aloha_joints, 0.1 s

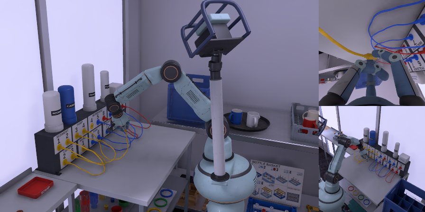R joints -18 29 92 -39 69 84, 506 18 151, 3 -58 -81, 69 -58 43, 19, tips 0 28 101, 12 2 145, -13 2 145. Torso joints 286. Base. Camera -283 1545 889, 33 -88 -33, -93 -36 2
[-0.312, 0.499, 1.602, -0.686, 1.202, 1.462, 0.13, 0.000, 0.028, 0.101, 0.012, 0.002, 0.145, -0.013, 0.002, 0.145, 0.286, 0.000, 0.000, 0.000]

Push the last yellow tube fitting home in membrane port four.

[-0.344, 0.525, 1.539, -0.772, 1.175, 1.265, 0.03, 0.000, 0.028, 0.101, -0.005, -0.001, 0.135, 0.005, -0.002, 0.135, 0.286, 0.000, 0.000, 0.000]
